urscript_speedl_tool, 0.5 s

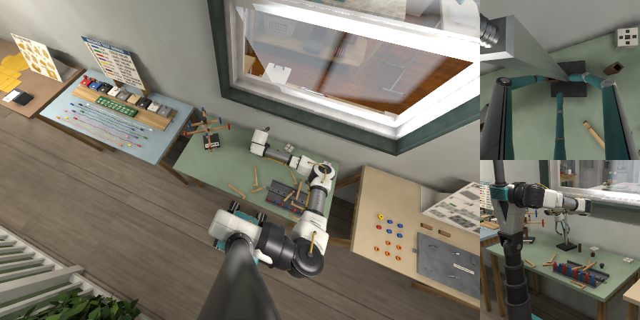R 143 1043 583, 11 90 42, 37 36 -86, 48, tips 0 -35 199, 25 15 200, -23 13 199. Base. Camera 1180, 0 92 38, 100 0 0

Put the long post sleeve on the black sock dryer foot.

speedl(in_tool([-0.004, 0.005, 0.012, 0.00, 0.00, 0.00]), a=5)
rq_move(192)
set_thumb([0.000, 0.006, 0.001])
set_index([0.000, 0.000, 0.000])
set_middle([-0.002, 0.002, 0.002])
set_base([0.000, 0.000, 0.000])
